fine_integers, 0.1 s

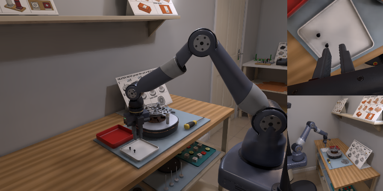R 523 229 91, 1 0 -100, -32 -95 -1, 18. Base. Camera -108 803 571, 67 -67 -31, -72 -69 -5
52251,22905,9061,-30940,5168,-182,1783,0,0,0

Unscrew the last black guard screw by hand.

52175,19653,11472,-29246,11217,-145,1783,5,9,0
